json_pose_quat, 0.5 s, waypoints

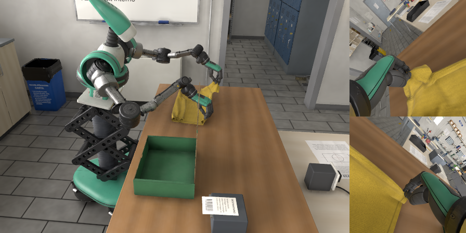R 602 -170 854, 13 -2 -99, 99 -10 13, 0, tips 15 46 121, 21 54 125, 5 53 124, -13 49 122, -28 51 109. L 657 124 920, 10 0 -100, -99 7 -9, 0, tips 19 -53 119, 21 -63 127, 5 -49 122, -13 -50 122, -28 -52 109. Base. Camera 558 -1509 1597, -8 87 -49, 100 9 1
{"right": {"position": [0.602, -0.170, 0.854], "rotation": [0.049, 0.742, 0.668, 0.041], "gripper": 0.000, "thumb": [0.015, 0.046, 0.121], "index": [0.021, 0.054, 0.125], "middle": [0.005, 0.053, 0.124], "ring": [-0.013, 0.049, 0.122], "little": [-0.028, 0.051, 0.109]}, "left": {"position": [0.657, 0.124, 0.920], "rotation": [0.037, -0.680, 0.732, -0.031], "gripper": 0.000, "thumb": [0.019, -0.053, 0.119], "index": [0.021, -0.063, 0.127], "middle": [0.005, -0.049, 0.122], "ring": [-0.013, -0.050, 0.122], "little": [-0.028, -0.052, 0.109]}, "base": [0.000, 0.000, 0.000]}

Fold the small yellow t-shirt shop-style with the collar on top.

{"right": {"position": [0.588, -0.168, 0.856], "rotation": [0.074, 0.740, 0.666, 0.066], "thumb": [0.021, 0.078, 0.101], "index": [0.019, 0.030, 0.113], "middle": [0.005, 0.043, 0.119], "ring": [-0.013, 0.050, 0.122]}, "left": {"position": [0.609, 0.128, 0.933], "rotation": [0.047, -0.680, 0.730, -0.047], "thumb": [0.021, -0.078, 0.102], "index": [0.020, -0.033, 0.114], "middle": [0.005, -0.044, 0.119]}}
